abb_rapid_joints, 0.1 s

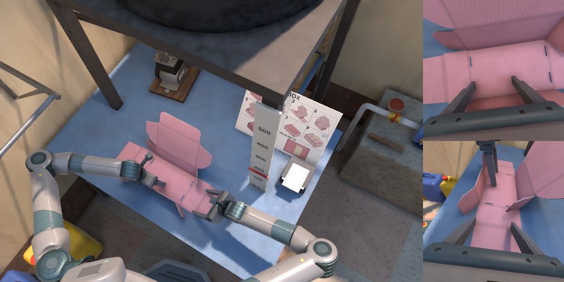R joints 80 53 -107 126 -114 29 4, 496 -80 28, 18 69 -70, 97 -26 0, 100. L joints 79 44 -94 124 62 -79 68, 543 172 17, 25 -6 -97, -25 -97 0, 104. Torso joints 620. Base. Camera 103 -349 1548, 41 19 -89, 29 -96 -7
T_ROB_R: MoveAbsJ [79.7,52.9,-107.0,126.3,-114.1,28.7,4.5], vmax, fine, tool0;
T_ROB_R: g_MoveTo 100.4;
T_ROB_L: MoveAbsJ [78.6,44.1,-94.3,123.9,62.4,-78.7,68.4], vmax, fine, tool0;
T_ROB_L: g_MoveTo 104.0;
Set_torso [619.8];
Set_base [0.0,0.0,0.0];

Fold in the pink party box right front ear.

T_ROB_R: MoveAbsJ [75.8,53.6,-104.2,132.3,-123.5,32.8,13.1], vmax, fine, tool0;
T_ROB_L: MoveAbsJ [77.3,43.6,-95.0,122.9,61.1,-78.0,68.7], vmax, fine, tool0;
Set_torso [618.9];
